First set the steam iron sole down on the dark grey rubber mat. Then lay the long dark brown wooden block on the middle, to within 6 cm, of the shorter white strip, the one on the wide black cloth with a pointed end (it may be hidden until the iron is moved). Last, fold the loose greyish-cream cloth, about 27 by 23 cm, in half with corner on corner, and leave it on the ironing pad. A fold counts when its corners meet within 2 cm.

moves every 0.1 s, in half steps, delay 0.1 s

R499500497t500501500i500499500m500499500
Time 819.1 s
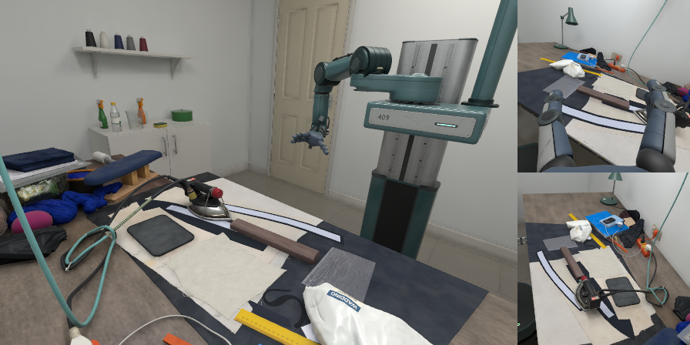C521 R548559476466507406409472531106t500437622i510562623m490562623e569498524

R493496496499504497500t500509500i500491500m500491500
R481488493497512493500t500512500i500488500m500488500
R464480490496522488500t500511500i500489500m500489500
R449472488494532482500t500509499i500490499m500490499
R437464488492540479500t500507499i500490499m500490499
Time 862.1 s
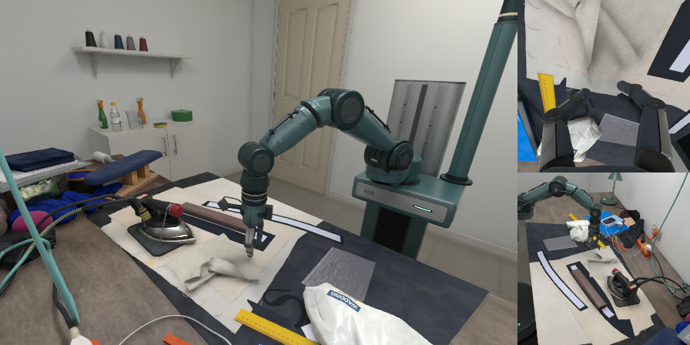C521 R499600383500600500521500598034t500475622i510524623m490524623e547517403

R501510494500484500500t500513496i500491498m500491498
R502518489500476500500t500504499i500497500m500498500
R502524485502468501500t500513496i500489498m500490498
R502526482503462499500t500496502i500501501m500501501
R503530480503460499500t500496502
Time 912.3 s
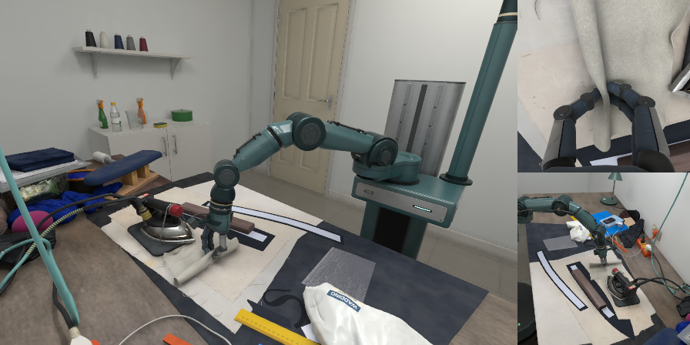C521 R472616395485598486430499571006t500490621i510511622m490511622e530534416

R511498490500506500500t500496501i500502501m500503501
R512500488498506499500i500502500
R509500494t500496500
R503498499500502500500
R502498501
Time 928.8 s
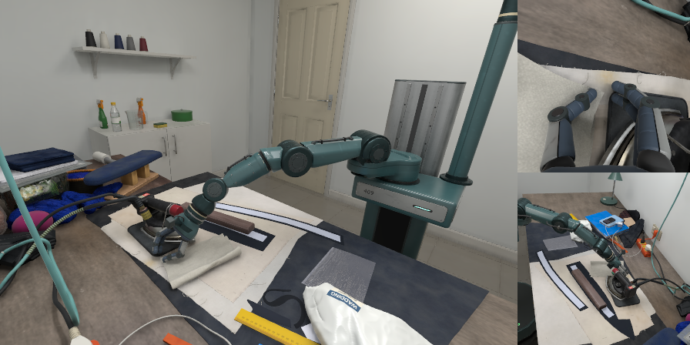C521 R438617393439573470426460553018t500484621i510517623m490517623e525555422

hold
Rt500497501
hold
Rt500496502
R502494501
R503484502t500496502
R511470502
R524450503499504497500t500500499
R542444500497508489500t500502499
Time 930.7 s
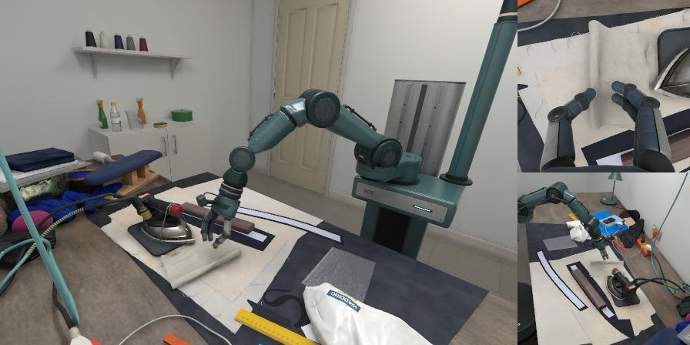C521 R473603391468591475431496573020t500482622i510517623m490517623e538519417

hold
hold
R502500501
hold
Rt500497500i500503500m500503500
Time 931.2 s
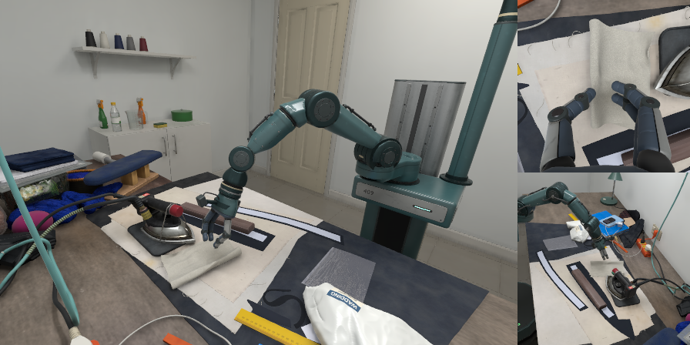C521 R473603392468591475431496573020t500482622i510517623m490517623e538519417

R508504502503502495500
R515510502507504488500
R523520500511506481500
R527528502514506478500
R522534502513504482500
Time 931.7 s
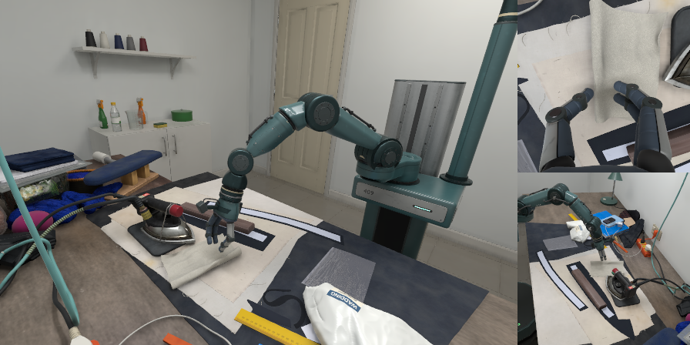C521 R477607392478596482433499575026t500479622i510520623m490520623e537521415

R515538502510504487500
R509536501504502493500
R504530500
R502516501
R502504501
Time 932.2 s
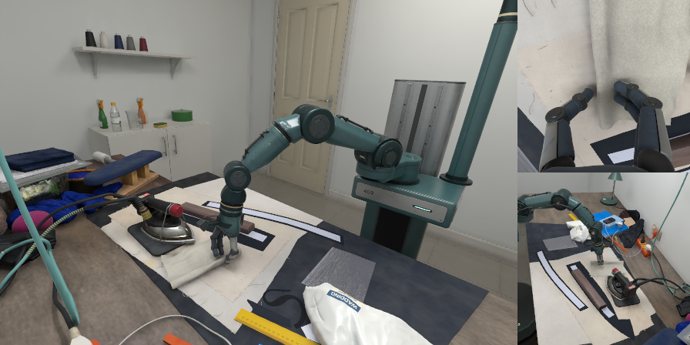C521 R479616392485598488435500576026t500479622i510520623m490520623e534528413

hold
hold
hold
R491500495509500489500t500506500i500495500m500495500
R482498491515500479500
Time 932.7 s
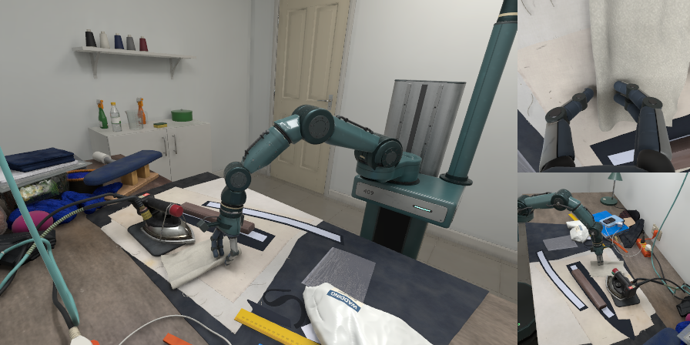C521 R479616392486598488435500576026t500479622i510520623m490520623e534528413

R484498500511500486500
R493498507505500496500t500506500i500495500m500495500
R498498508t500506500i500495500m500495500
R497498505m500495500
Rt500506500i500495500m500495500
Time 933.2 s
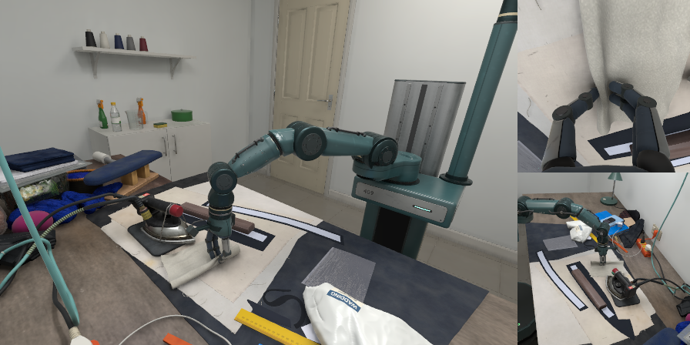C521 R476616392495600496435500576010t500488622i510513623m490513623e530539412

Rt500506500i500495500m500495500
Rt500506500i500495500m500495500
Rt500506500i500495500m500495500
Rt500506500i500495500m500494500
Rt500507499i500494499m500493499
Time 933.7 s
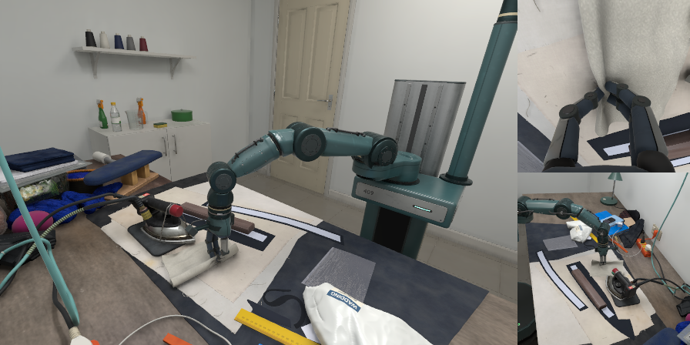C521 R476616392495600496435500576000t500494623i510508624m490508624e530539412

Rt500504499i500493499m500493499
Rt500503498i500492499m500492499
Rm500492498
Rt500509496i500495497m500494497
Rt500513495i500493496m500492496
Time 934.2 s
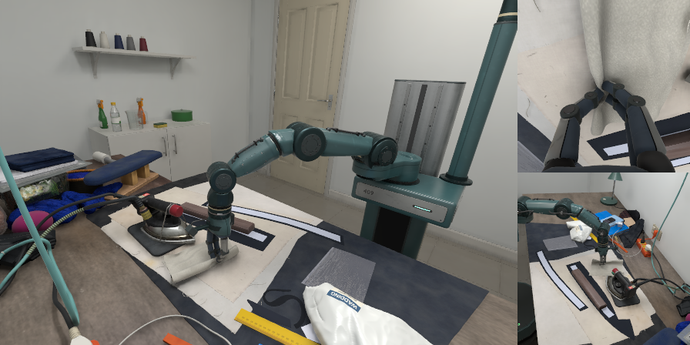C521 R476616392495600496435500576000t500493624i510504625m490505625e530539412

Rt500516493i500491495m500490495
Rt500515493
hold
Rt500512494i500492496m500490495
R505498499t500501497i500502498m500500497
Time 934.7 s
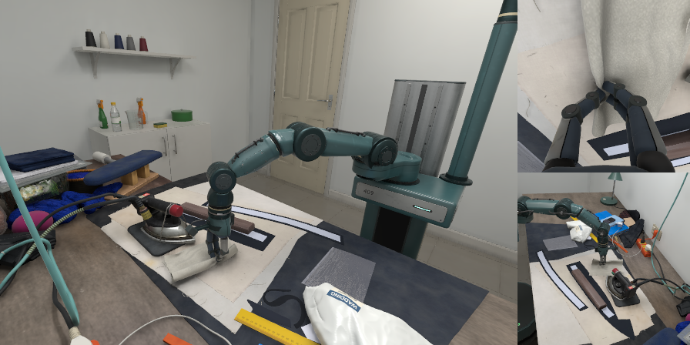C521 R476616392495600496435500576000t500495624i510505624m490506625e530539412

R508498495t500485499i500515500m500514499
R509498494t500477499i500521500m500520499
R509498494t500477499i500521499m500521499
R509498494t500486499i500512499m500513499
Rt500495499m500506499
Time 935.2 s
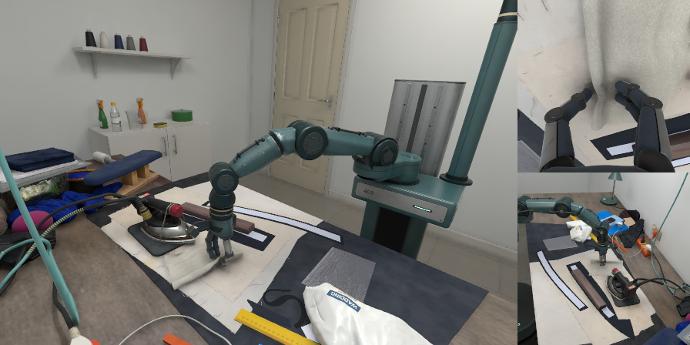C521 R477616391495600496435500576034t500475622i510524623m490524623e531538411

R503498499t500499500m500501500
hold
hold
R503482499
R504464500499500502500
R504442500497500505500
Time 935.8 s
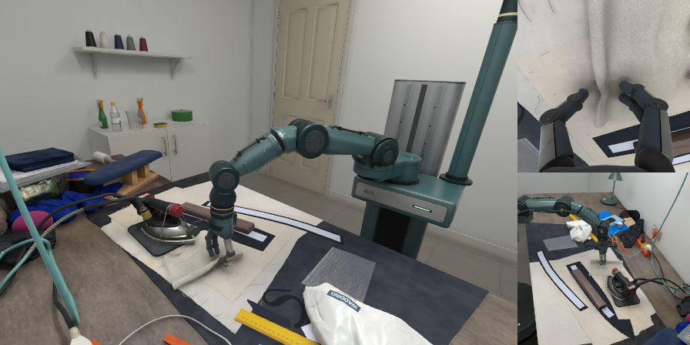C521 R478614390495600496435500576040t500472622i510527623m490527623e531537411

R502428501493502512500
R496426502488502523500
R491430506486500531500
R490436508484502535500
R490444508483502536500
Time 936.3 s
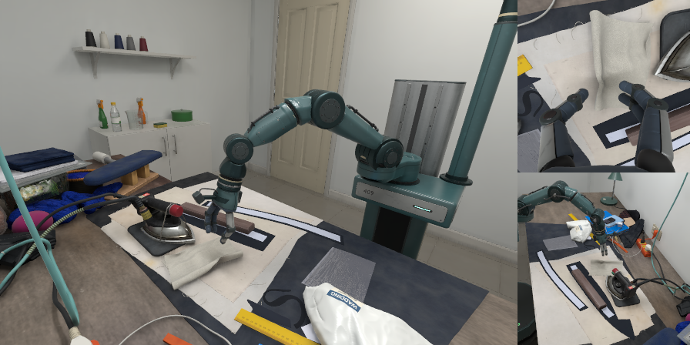C521 R476595390475596486436495577040t500472622i510527623m490527623e539519413

R490454508483500532500
R491462506486500527500
R493472507490502520500
R497480505494502513500
R499490502496500507500
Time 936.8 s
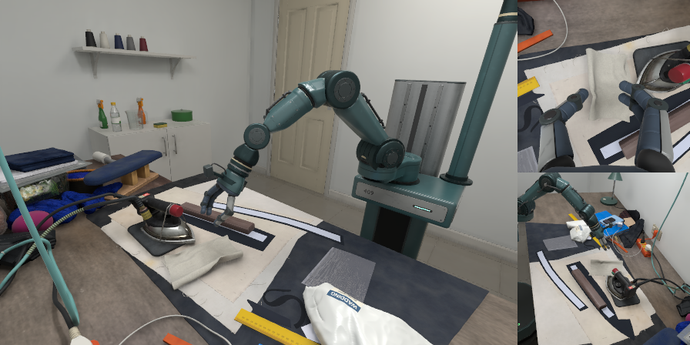C521 R473584392452584475439489579040t500472622i510527623m490527623e548507417

hold
R501498503500500500500
hold
hold
R502500501
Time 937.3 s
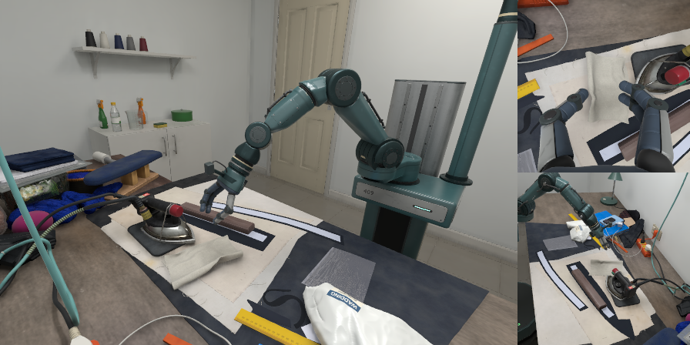C521 R473583392450583474439489579040t500472622i510527623m490526623e549506418

hold
hold
R501500503
hold
hold
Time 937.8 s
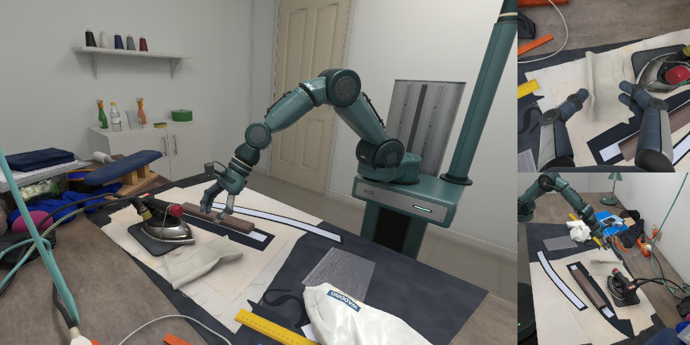C521 R473584392451583474439489579040t500472622i510527623m490527623e549506418

hold
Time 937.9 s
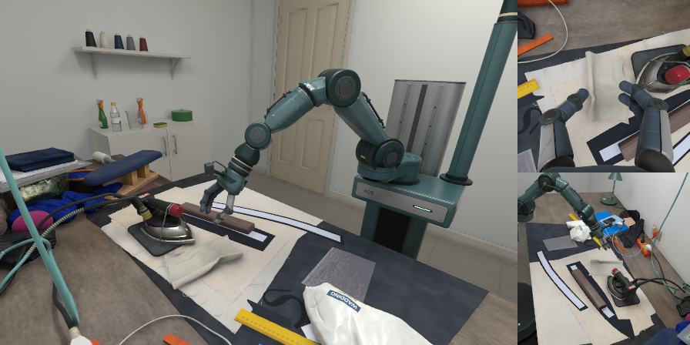C521 R472584392451583474439489579040t500472622i510527623m490527623e548506418

R502500501
done
